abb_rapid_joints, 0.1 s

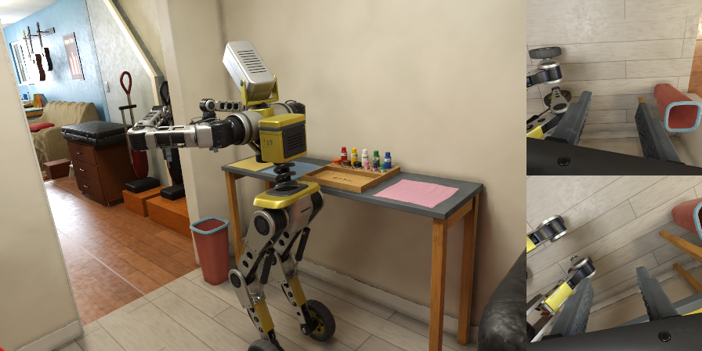R joints 92 16 -80 99 94 -100 11, 392 -6 192, 0 0 -100, 95 -31 0, 49. L joints 91 45 -79 97 -87 101 -56, 461 207 192, 0 0 -100, 95 -31 0, 50. Torso joints 382. Base. Camera -1086 1142 598, 68 -67 -29, -72 -69 -9
T_ROB_R: MoveAbsJ [91.7,16.0,-79.7,99.1,93.6,-100.4,11.3], vmax, fine, tool0;
T_ROB_R: g_MoveTo 49.0;
T_ROB_L: MoveAbsJ [91.3,45.2,-79.5,97.3,-87.4,101.1,-55.7], vmax, fine, tool0;
T_ROB_L: g_MoveTo 49.9;
Set_torso [381.6];
Set_base [0.0,0.0,0.0];

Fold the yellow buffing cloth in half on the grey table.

T_ROB_R: MoveAbsJ [91.7,16.0,-79.7,98.9,93.7,-100.4,11.1], vmax, fine, tool0;
T_ROB_L: MoveAbsJ [91.3,45.1,-79.5,97.0,-87.4,101.1,-55.8], vmax, fine, tool0;
Set_base [48.7,0.0,0.0];
